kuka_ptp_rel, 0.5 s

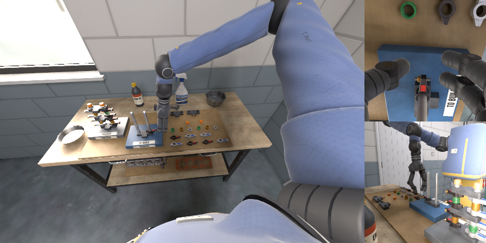R joints 113 29 -118 120 -58 8 10, 649 -39 109, 2 15 -99, -99 17 0, 39, tips 0 -31 176, 15 30 178, -15 30 178. Torso joints 698. Base. Head -15 45. Camera 136 -25 655, 67 -18 -72, -26 -97 0

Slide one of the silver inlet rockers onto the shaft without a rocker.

PTP_REL {A1 3.62, A2 11.18, A3 -4.82, A4 8.61, A5 -2.74, A6 -1.96, A7 -4.60}
GRIP(27.2)
SET_thumb({thumb_x 0.0, thumb_y 1.3, thumb_z -0.1})
SET_index({index_x 0.0, index_y -1.4, index_z 0.0})
SET_middle({middle_x 0.0, middle_y -1.8, middle_z 0.0})
